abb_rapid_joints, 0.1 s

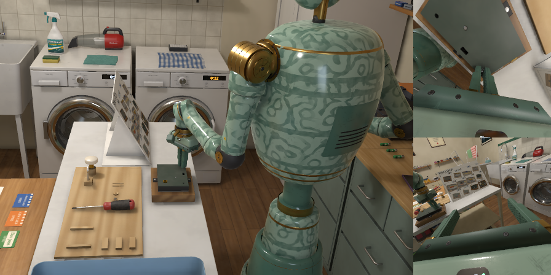R joints -34 22 7 116 -78 37 -103, 332 -237 196, 80 58 -14, 58 -81 -1, 110. L joints 5 1 -1 101 48 -130 150, 365 238 71, 0 0 -100, 98 20 0, 8. Torso joints 487. Base. Camera -981 1098 910, 74 -53 -41, -56 -83 6
T_ROB_R: MoveAbsJ [-34.5,22.0,7.5,116.3,-77.8,37.0,-103.1], vmax, fine, tool0;
T_ROB_R: g_MoveTo 110.0;
T_ROB_L: MoveAbsJ [5.0,0.6,-1.3,100.8,47.8,-130.4,150.1], vmax, fine, tool0;
T_ROB_L: g_MoveTo 7.8;
Set_torso [487.1];
Set_base [0.0,0.0,0.0];

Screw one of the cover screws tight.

T_ROB_R: MoveAbsJ [-34.5,22.1,7.5,116.6,-77.9,36.9,-102.8], vmax, fine, tool0;
T_ROB_L: MoveAbsJ [5.2,3.9,-4.1,100.9,51.2,-130.3,143.1], vmax, fine, tool0;
T_ROB_L: g_MoveTo 0.0;
Set_torso [486.3];
